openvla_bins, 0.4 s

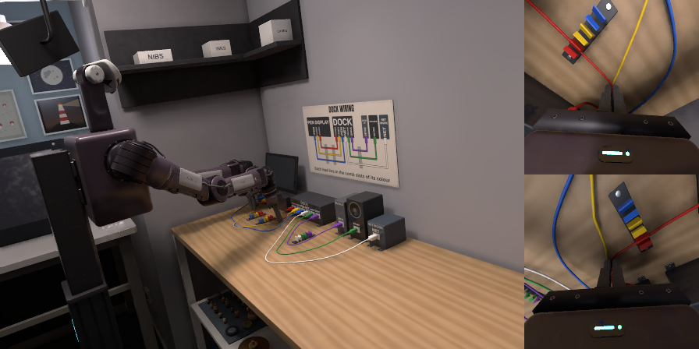R 77 192 1552, 35 91 21, 1 -23 97, 3. L -43 164 1762, 19 95 26, -93 9 35, 2. Base. Camera 554, -15 -96 -22

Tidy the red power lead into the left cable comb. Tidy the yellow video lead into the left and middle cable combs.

127 127 127 128 128 128 0 127 127 127 128 128 128 0 128 128 128
